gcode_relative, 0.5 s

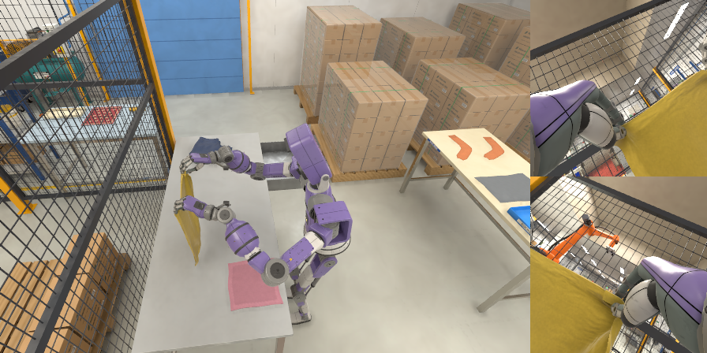R 644 -150 1362, 77 28 -57, 53 20 82, 0, tips 17 46 121, 21 60 126, 4 60 126, -12 53 122. L 643 80 1362, 77 -28 -57, -54 19 -82, 0, tips 16 -46 122, 22 -55 126, 5 -51 123, -13 -49 121. Base. Camera 369 895 2262, -8 -73 -68, -99 11 1

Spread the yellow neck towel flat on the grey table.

G4 P0
